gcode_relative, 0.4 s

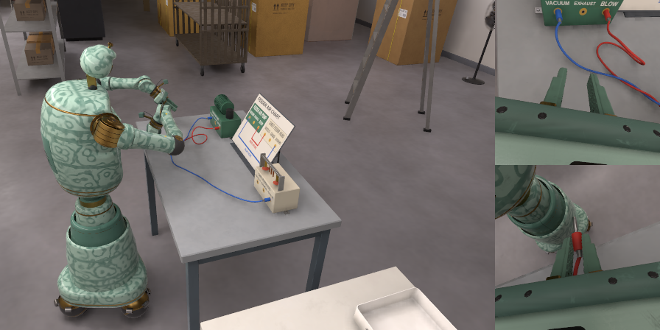R 305 106 49, -52 20 -83, 35 94 0, 15. L 559 281 136, 66 -38 -65, -50 -86 0, 32. Base. Camera -231 -1730 1072, 47 72 -52, 85 -52 5

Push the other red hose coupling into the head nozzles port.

T1 G91 G1 X12.3 Y-18.1 Z33.2 A-0.1 B1.8 C-16.3 S0.0
